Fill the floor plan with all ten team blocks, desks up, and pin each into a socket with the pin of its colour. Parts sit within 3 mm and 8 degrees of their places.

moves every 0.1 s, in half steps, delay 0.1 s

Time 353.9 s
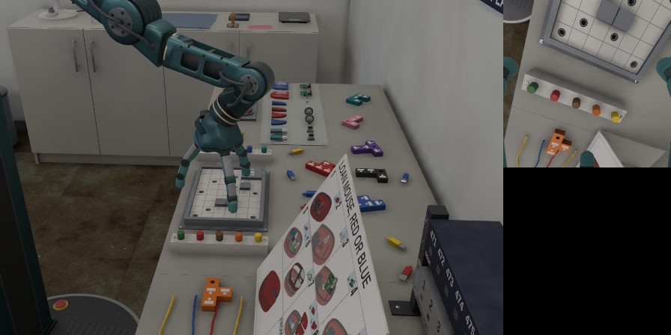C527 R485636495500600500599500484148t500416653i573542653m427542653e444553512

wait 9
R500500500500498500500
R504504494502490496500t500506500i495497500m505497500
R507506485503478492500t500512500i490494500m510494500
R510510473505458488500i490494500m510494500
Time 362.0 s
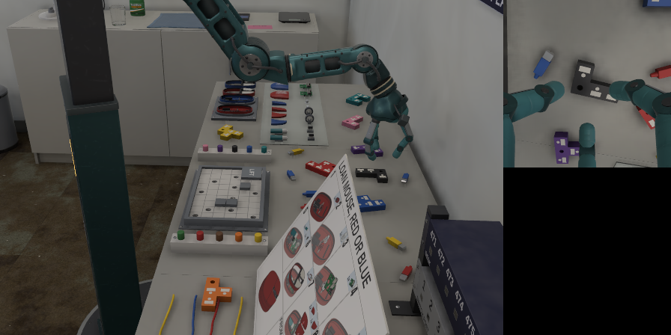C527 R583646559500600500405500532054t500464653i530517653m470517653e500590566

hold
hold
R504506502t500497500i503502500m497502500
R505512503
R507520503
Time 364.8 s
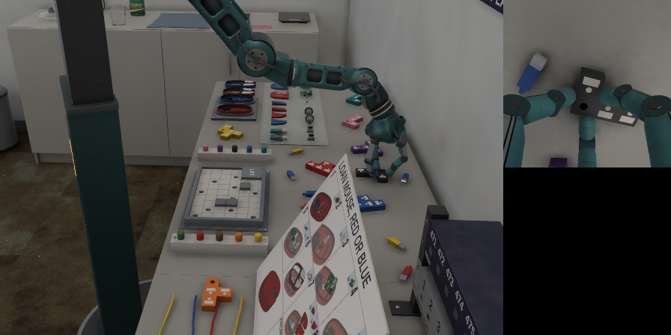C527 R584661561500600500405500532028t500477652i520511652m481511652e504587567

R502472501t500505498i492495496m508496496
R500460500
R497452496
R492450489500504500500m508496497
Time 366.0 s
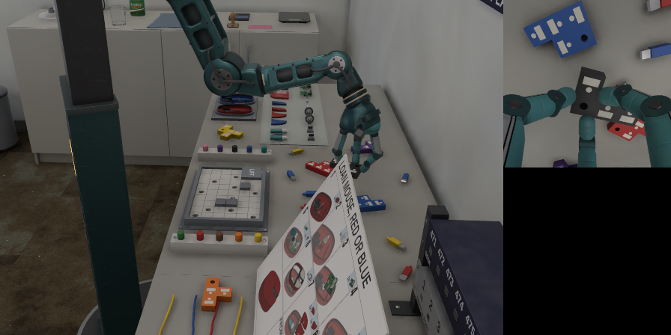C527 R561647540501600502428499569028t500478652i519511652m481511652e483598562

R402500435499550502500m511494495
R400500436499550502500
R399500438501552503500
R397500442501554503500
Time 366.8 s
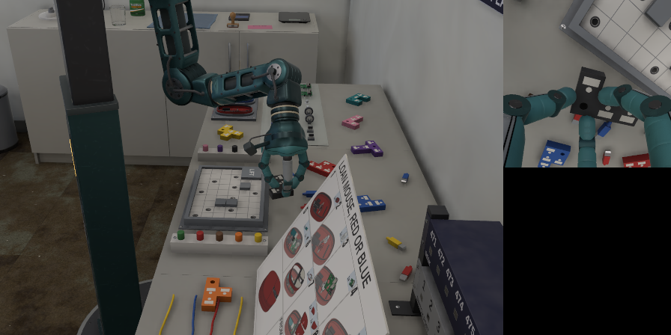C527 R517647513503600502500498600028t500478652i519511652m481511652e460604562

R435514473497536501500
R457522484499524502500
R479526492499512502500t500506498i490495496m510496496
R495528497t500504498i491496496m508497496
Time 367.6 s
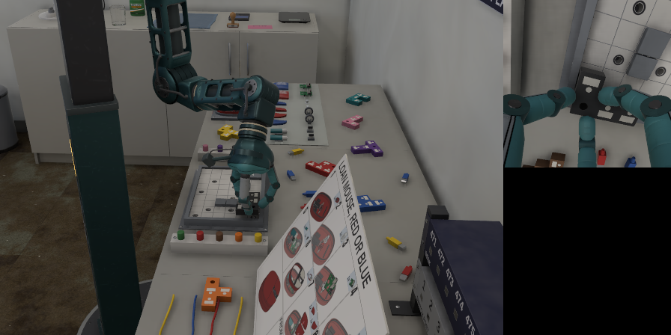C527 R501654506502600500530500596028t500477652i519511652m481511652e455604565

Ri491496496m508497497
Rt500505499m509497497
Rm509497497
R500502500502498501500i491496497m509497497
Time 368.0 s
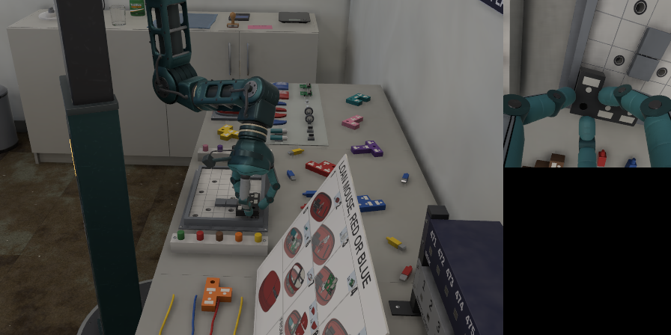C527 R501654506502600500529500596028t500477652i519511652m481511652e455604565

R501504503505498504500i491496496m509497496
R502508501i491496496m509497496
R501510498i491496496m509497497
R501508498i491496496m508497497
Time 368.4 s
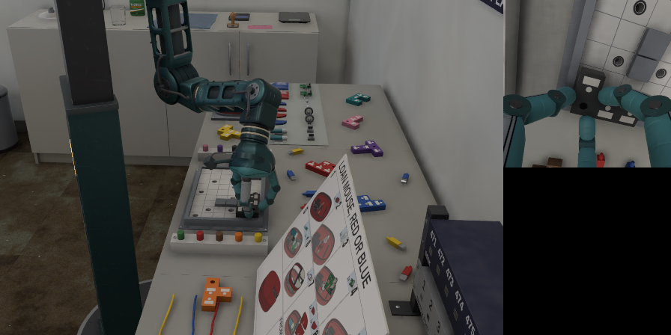C527 R501656507500600502529498596028t500477652i519511652m481511652e456604564

R501508498i491496496m508497497
Ri491496496m509497496
Ri491496496m509497496
Ri491496496m509497496
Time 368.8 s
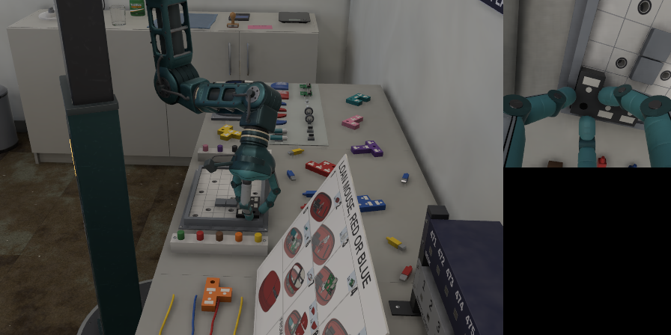C527 R502657506500600502529498596028t500478652i519511652m481511652e456604564

Ri491496496m509497497
Rt500503499i493497498m506498498
Rt500501499i498499499m502499499
Rt500499500i501500500m499500500
Rt500499500i501501500
Rt500498500i502501500m498501500
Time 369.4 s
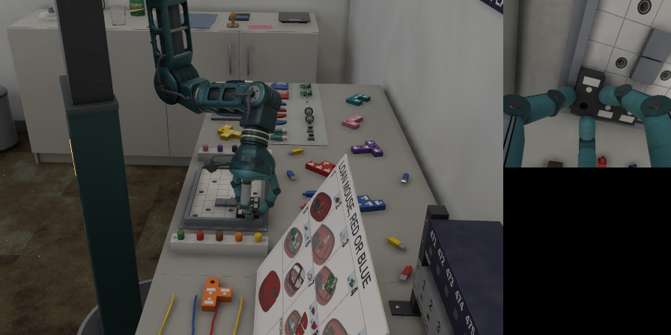C527 R502657506500600502529498596030t500477652i520512653m480511652e456604564

Rt500497500
Rt500497500i502501499m498501499
Rt500497501m499501500
hold
R500490500
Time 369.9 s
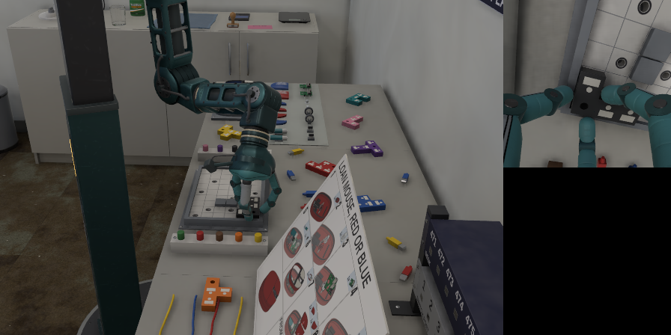C527 R502657506500600502529498596035t500474652i523513652m478513652e456604564

R500482500t500498500
Ri500500501
R500496500t500500499m499500500
Rt500501500
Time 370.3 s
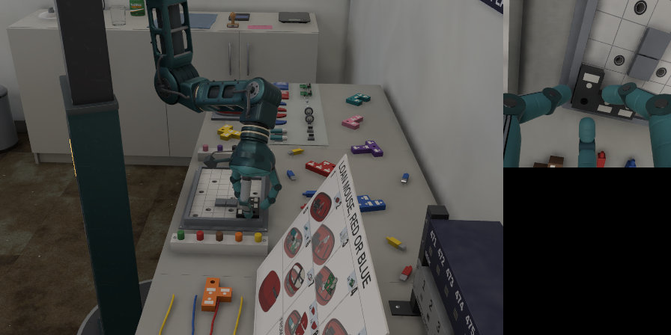C527 R502655506500600502529498596037t500473652i523513653m477513652e456604564

hold
R500498500t500497500i503502500m497502500
R500492500t500491500i508505500m492505500
R501484498501502498500t500488500i510506500m490506500
R505476494498508495500t500491500
R510472485496516489500
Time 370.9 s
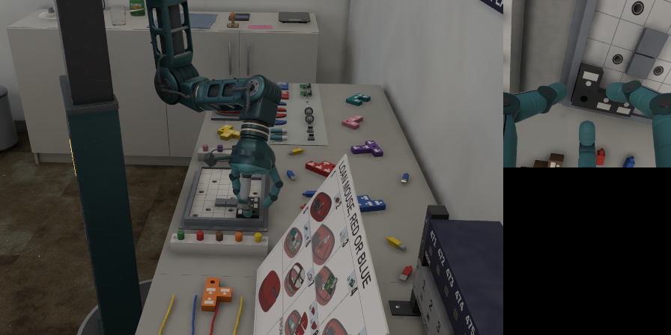C527 R502653506501600502529498596051t500466652i529517653m471517652e456604564

R515476469493534479500
R520482454490550466500
R522488442486564455500
R521492434487572449500
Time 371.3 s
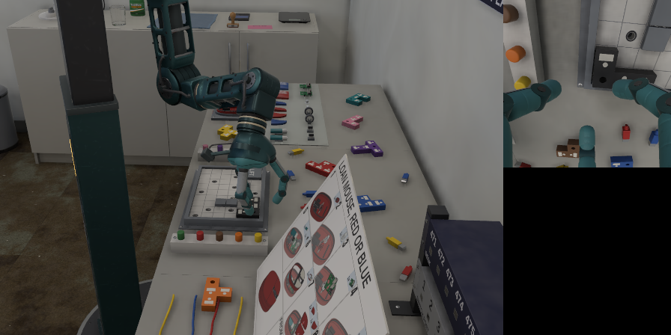C527 R505648500517598495551496586061t500461652i533519653m467519652e458604562

R514494434488576446500
R508494437490576446500
R498494444493576446500
R492492447496578445500
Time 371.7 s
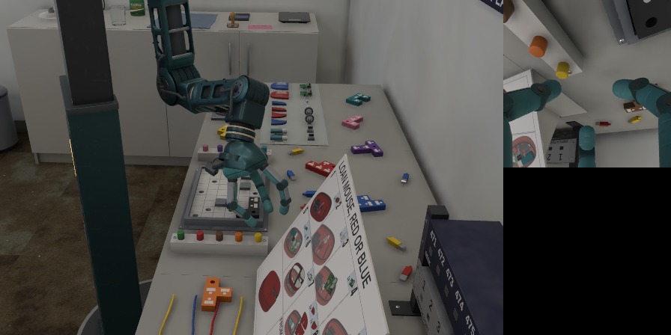C527 R509646485543585469584474548061t500461652i533519653m467519652e457604561

R485490453500578445500
R481488453504576446500
R476488453506578447500
R472490451506578447500
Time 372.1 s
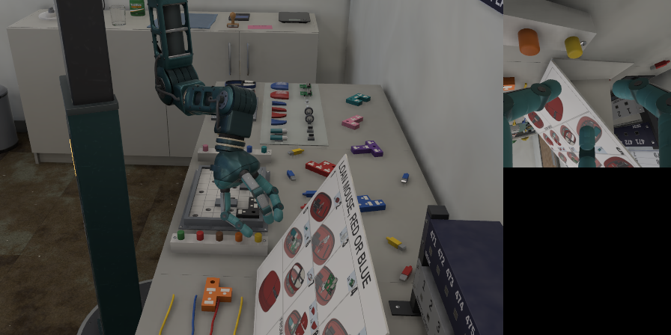C527 R507643473548565441579439498061t500461652i533519653m467519652e456604561

R469492449505578449500
R465494448505580449500
R462496446504580451500
R457498446502582454500
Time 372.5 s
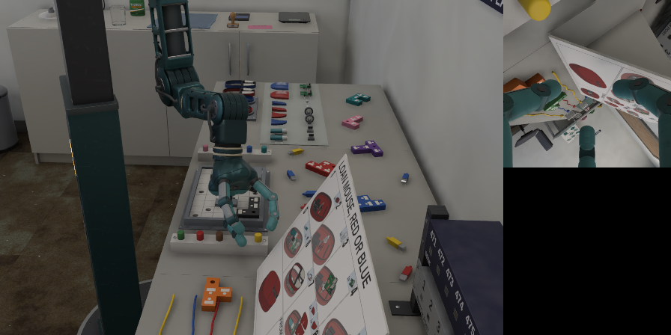C527 R499641461528552419536416459061t500461652i533519653m467519652e457604558

R455500447501584456500
R455502451501584456500
R460502459502582454500
R467504466503582453500
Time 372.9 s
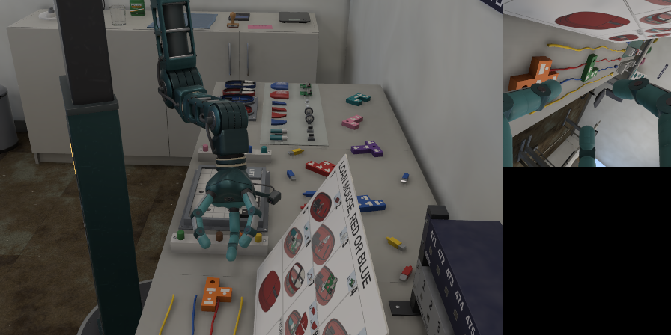C527 R489641449491549413477414454061t500461652i533519653m467519652e460602550

R476506475506580452500
R484508483509578449500
R492510489510578447500
R498510495513578446500
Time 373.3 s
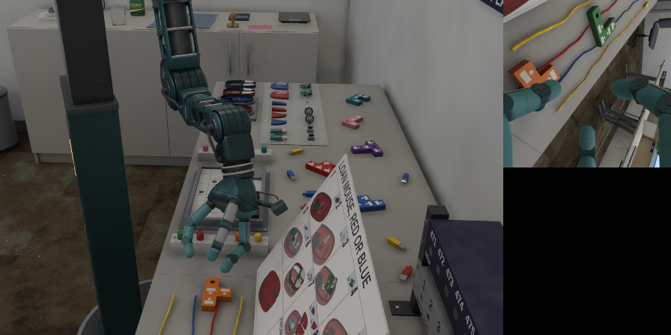C527 R483643444463561430427434481061t500461652i533519653m467519652e464600541

R501508498514576447500
R502508501514576447500
R502508501514576447500
R502506501514578447500
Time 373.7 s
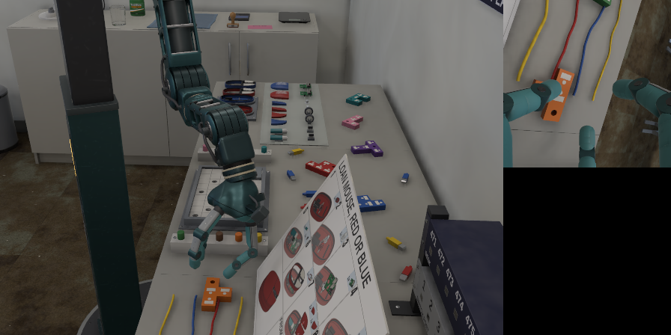C527 R483645444460583462409468526061t500461652i533519653m467519652e466596532

R503504499516578448500
R503506499517574451500
R504508497515564456500
R504514497512552466500
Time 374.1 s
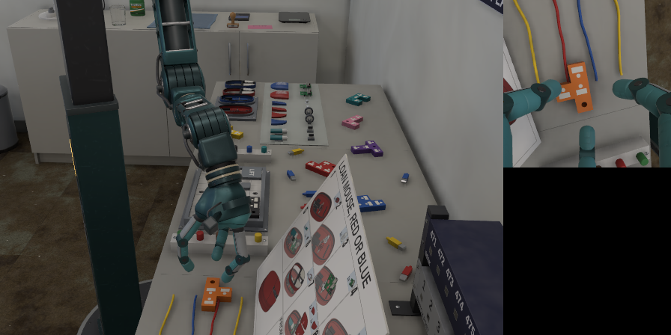C527 R484647444482598491431494572061t500461652i533519653m467519652e464593526

R503524499509534478500
R503532499503518488500
R502534501502508496500
R500530500
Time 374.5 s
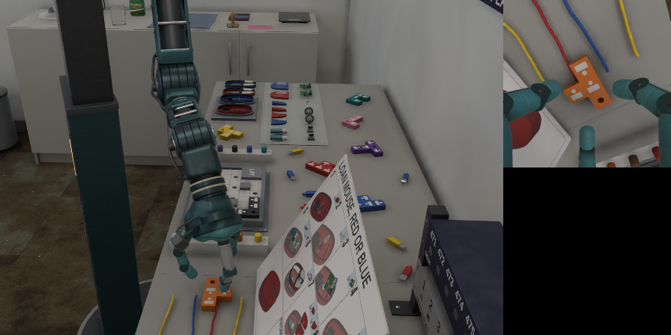C527 R485652444500600500453500589061t500461652i533519653m467519652e462592524

R500524500
R499516502
hold
hold
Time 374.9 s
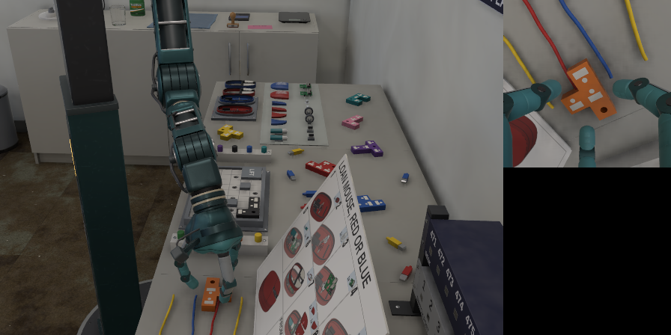C527 R485657444500600501454499589061t500461652i533519653m467519652e462592524

R500500500
hold
R500502500t500502500i497498500m502499500
R500512500t500508500i492495500m507496500
R497522501t500512500i489494500m510494500
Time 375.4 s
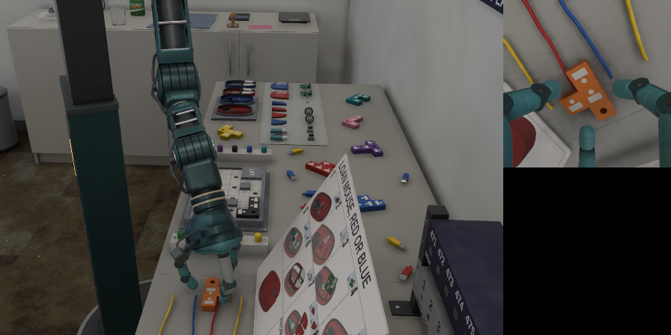C527 R485658444500600500454500589061t500461652i533519653m467519652e462592524

R497520501t500512500i489494500m510494500
R500512500t500512500i490494500m510494500
Rt500502499i496497498m504498499
Rt500504498i492495496m506496497
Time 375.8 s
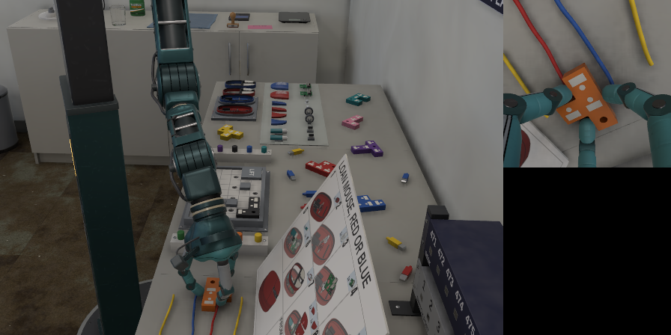C527 R485662444500600501454499589036t500474653i523513653m477513653e462592523

Rt500506497i487493494m509495495
Ri488493495
Rt500507498i487492495m509495497
Ri488493495m509495497
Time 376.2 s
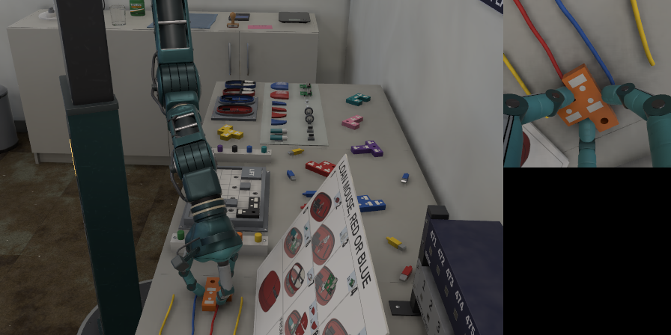C527 R485662444500600500454499589032t500476651i522513652m480512651e462592523

R500498500
R500492500
R500484500
R500470500
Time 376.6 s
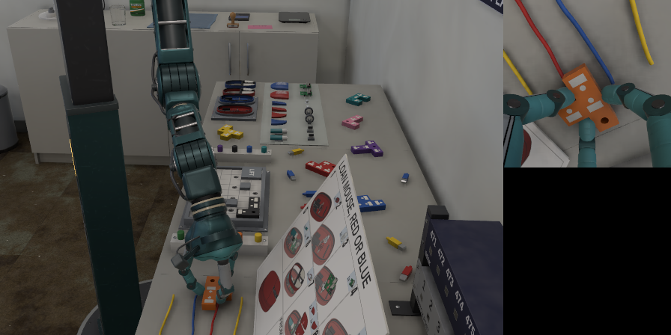C527 R485661444500600500454500589031t500477652i522513653m481511651e462592523

R499458502
R501452507500498500500
R504454515500492500500
R510464538501480503500
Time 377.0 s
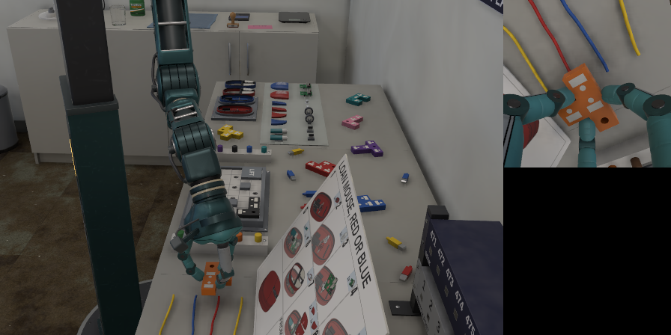C527 R485652445500600500453500588031t500477652i522513653m481511651e462593525

R517478566503468504500
R524492594504454506500
R525500610503442508500
R525502619504436506500
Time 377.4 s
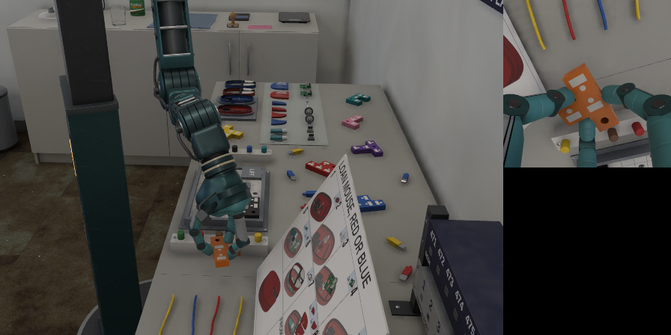C527 R489648461496600501430497572031t500477652i522513653m481511651e461598535

R524502620505432504500
R521502621504432502500
R518502620503432499500
R515500621504432497500
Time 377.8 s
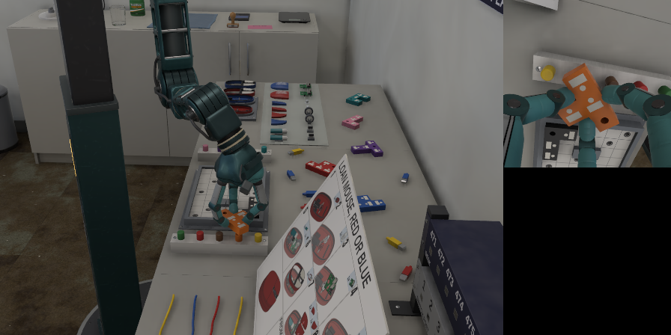C527 R493648488493600499405494529031t500477652i522513653m481511651e458603552

R512500621504432495500
R511500621503434495500
R509500615503436495500
R505506596504446495500
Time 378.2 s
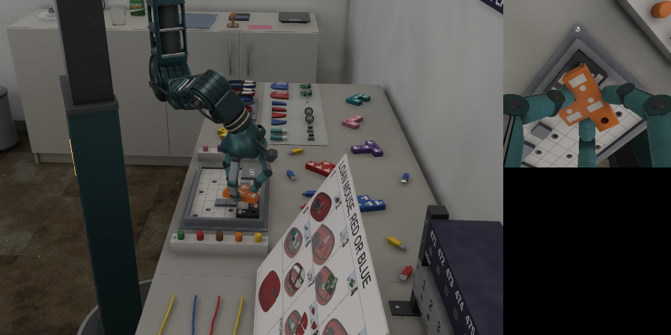C527 R496648514497600497402496479031t500477652i522513653m481511651e452604567

R502514570504458497500
R501522540504476497500
R500526518503490499500
R500522504
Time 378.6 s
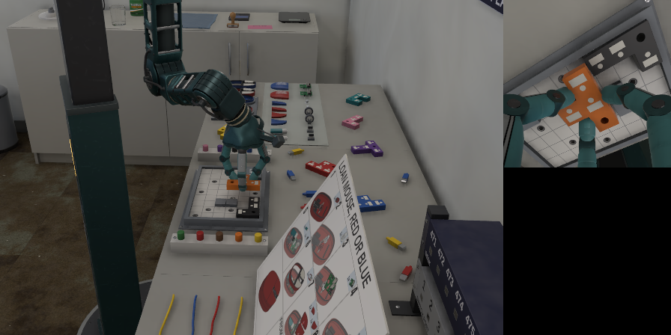C527 R496651527500600498411499454031t500477652i522513653m481511651e447604575

R500516500
hold
Rm508497497
Rm509497497
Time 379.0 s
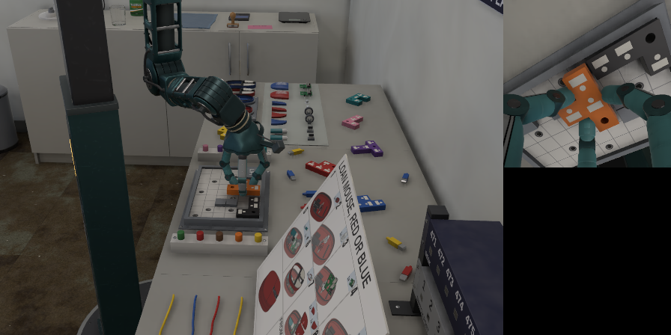C527 R496654527500600498411499454031t500477652i522513653m481511651e447604576

Ri488492495m509497496
R500500500500498500500m509497496
Rm509497496
R500502500m508497497
R500506500499500502500m508497497
R500508500m508497497
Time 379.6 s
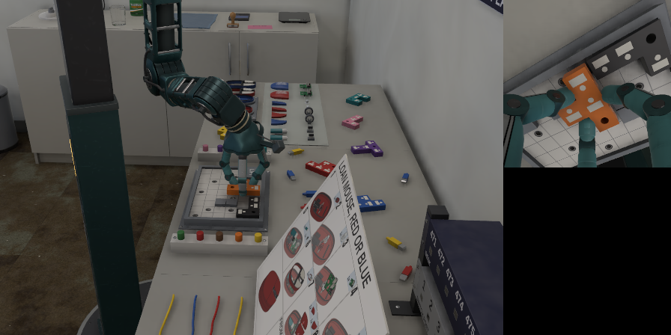C527 R496654527500600498412499453031t500477652i522513653m481511651e447604576

R500510500498502499500m509497497
R498510499498504499500m509497497
R500510500500502500500m509497497
R501508498500498500500m509497496
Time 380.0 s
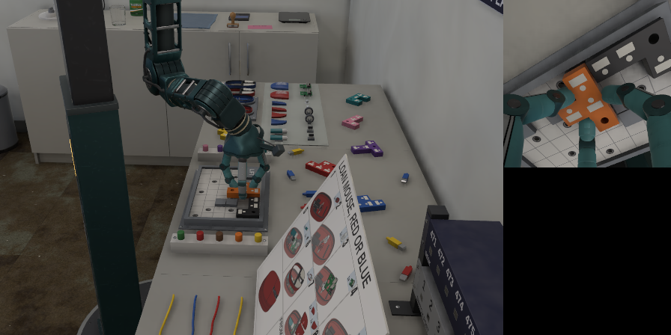C527 R496656527499600497411498454031t500477652i522513653m481511651e446604577

R501508498i488492495m509497496
R501508498i488492495m509497496
R502506501i488492495m509497497
Ri488492495m509497497
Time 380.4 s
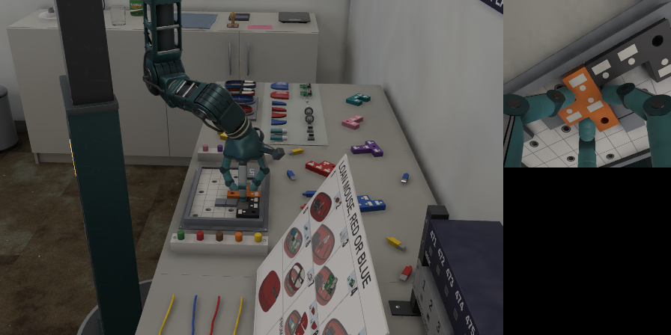C527 R496658527499600497412498453031t500477652i522513653m481511651e446604576

Ri488492495m509497497
Ri488492495m509497496
Rt500504498i491494496m507498497
R498500499t500501499i497498499m502499499
Rt500499500i501500500m499500500
R500498500t500499500i501501500m499501500
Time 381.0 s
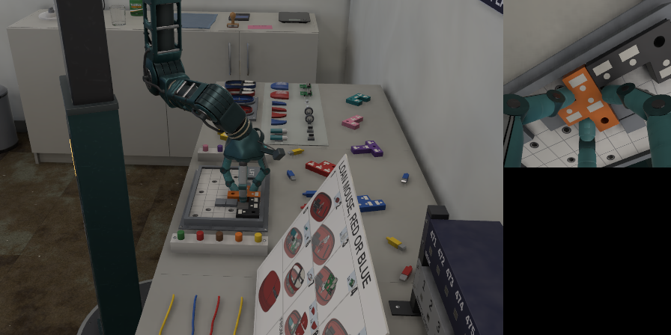C527 R496658527499600497412498453031t500477651i523513653m480511651e446604576

R502496501t500498500i501501500m498501500
R500490500t500497500i502501500m498501500
R501482498t500494500i504502499m494503500
R503470499t500488501i509505500m490506501
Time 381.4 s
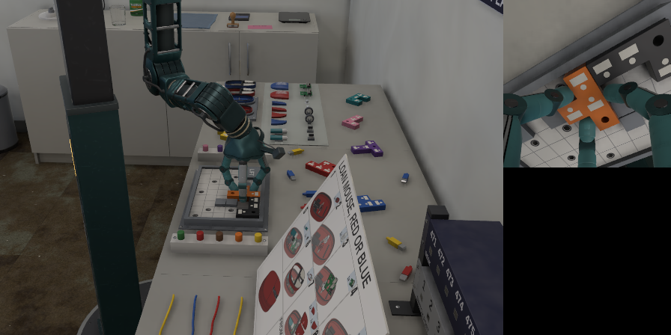C527 R496657527499600497412498453036t500475651i525514653m479512652e446604576

R507462499500498500500t500484501i512507500m485508501
R525464494502494501500t500482501i515508500m483510501
R550472489503490499500t500487500
R579486483503484499500
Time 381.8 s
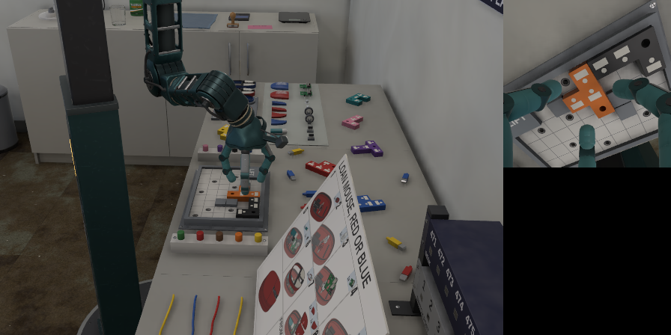C527 R499650527499600497413498451065t500459653i536521653m465520653e448604573

R604496482503482499500
R619502484503482499500
R623502488503484499500
R624500491503488499500
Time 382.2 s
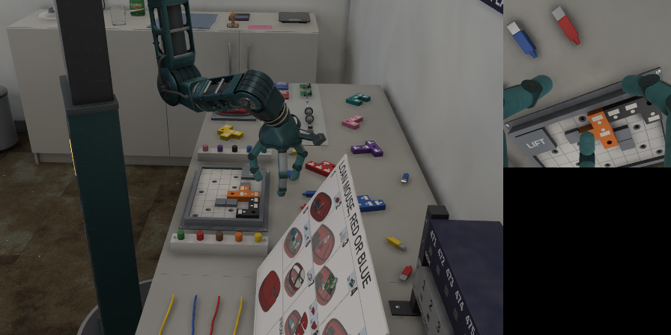C527 R520648523499600499419499441081t500451652i542524653m458524653e460604559

R624498491503490499500
R623498493
R620498496501496498500
R603500499499498497500
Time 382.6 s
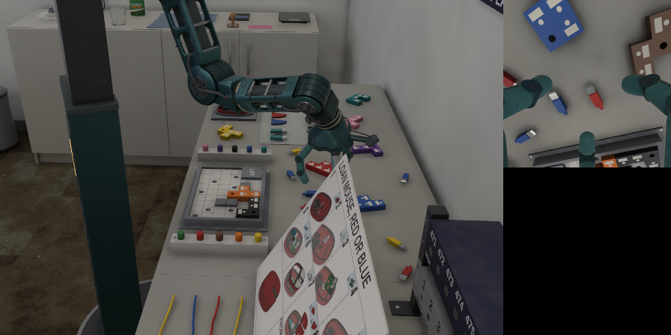C527 R547648521499600501424500435081t500451652i542524653m458524653e481597547

R581506502
R550520502
R524530501
R507534499
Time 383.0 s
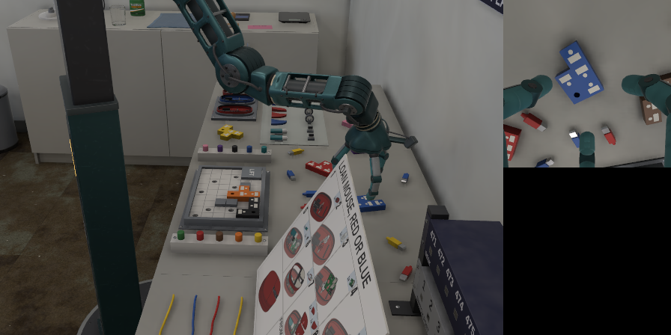C527 R565650522499600501425500434081t500451652i542524653m458524653e495589542

R501532498
R498524499
R500516500
hold
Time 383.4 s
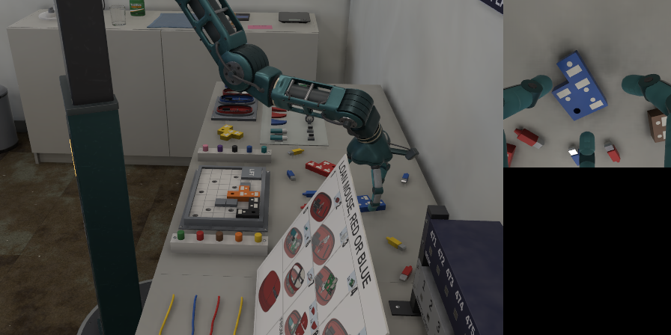C527 R566657522500600501425500434081t500451652i542524653m458524653e497588542

hold
hold
hold
R498514499t500506500i495497500m505497500
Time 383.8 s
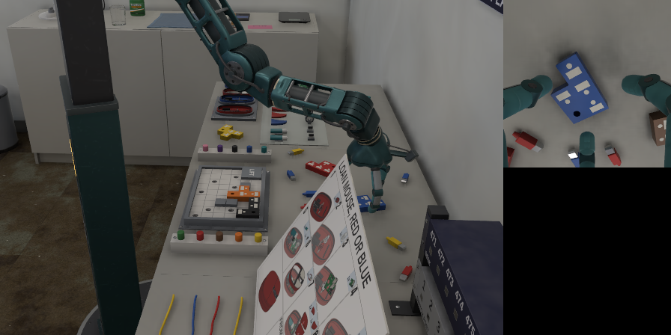C527 R566657522500600500425500434081t500451652i542524653m458524653e497588542

R498526499t500511500i490494500m510494500
R498520499t500512500i490494500m511494500
R501510498t500512500i489494500m511494500
Rt500512500i489494500m511494500
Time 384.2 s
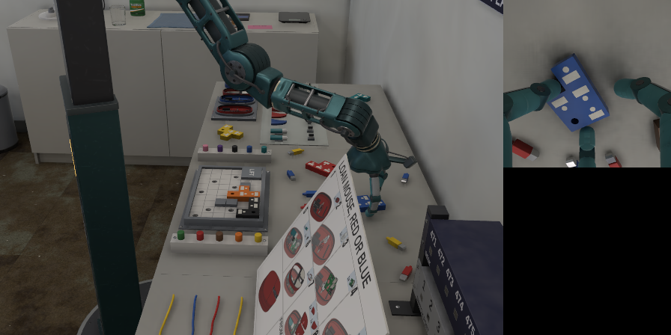C527 R566661521500600500425500434061t500462652i534519653m467519653e497587541

Rt500499500i489494500m500500499
Ri489494500m500500499
Ri489494500
Rt500508498i498499498m507496498
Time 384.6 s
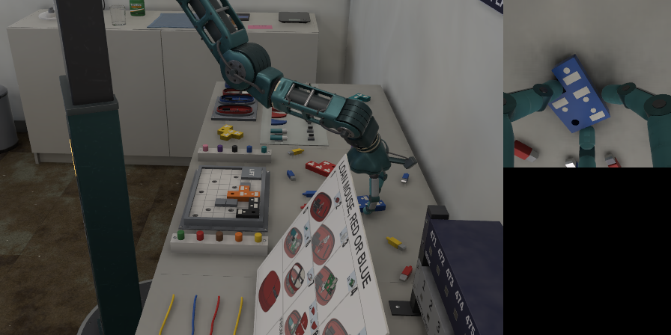C527 R566662521500600501425500434051t500462653i522512653m467519653e498587541

Rt500512498i497498497m512493498
Rt500514497i495497495m515491496
Ri493496496
R500498500i494497497
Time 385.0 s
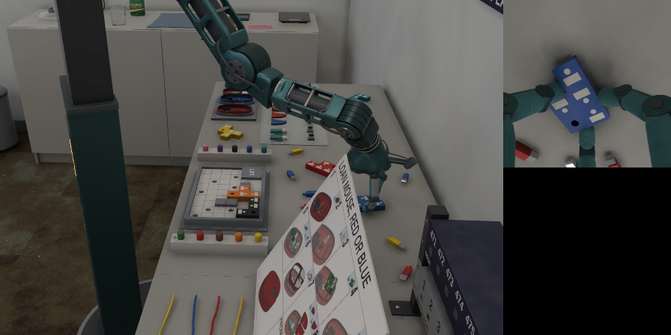C527 R566662521500600501425500434046t500465653i519511651m468518653e498587541

R500492500i495498498
R500484500m515492495
R500472500
R500460500
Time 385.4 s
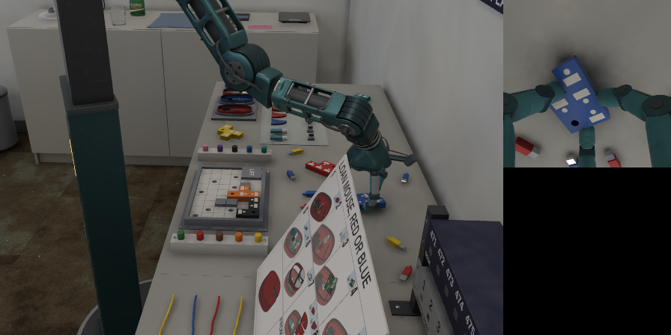C527 R566659521500600500425500434046t500465653i518511650m468518653e497587541

R498452499497496501500
R495450493494490499500i496499498m515493495
R485460480485474499500i496499499m515493496
R474472465477458498500i496499499m515493495
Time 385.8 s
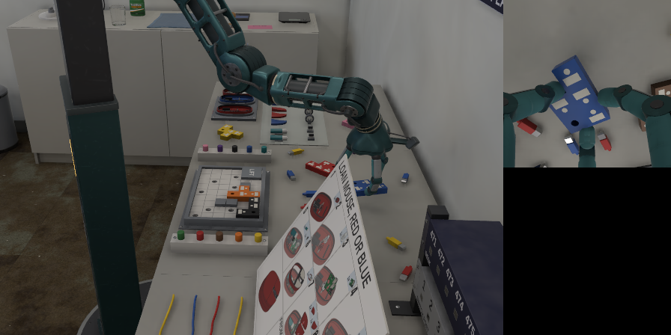C527 R565649520501600497429498430046t500465653i519511650m468518653e495589542

R465484452468440498500i496499499m516493495
R461492443461428497500i496499498m516493495
R459494442457422497500i496499498m516493495
R455494447455420496500i496499499m516493495
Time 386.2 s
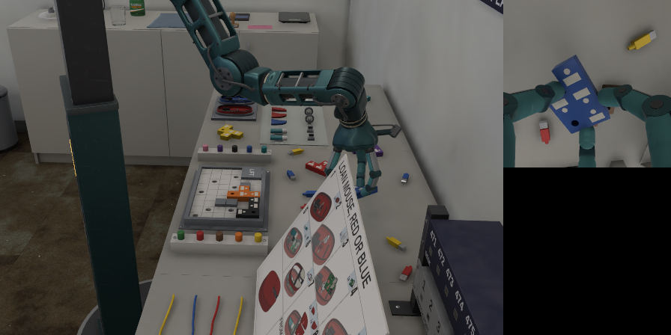C527 R558646508511596473468478408046t500465653i519511651m468518653e491591542

R453494451456418499500i496499499m516493495
R450494456458418500500i496500499m516494495
R445494462461420503500i496500499m516494495
R438494468466424506500i496500499m516494495
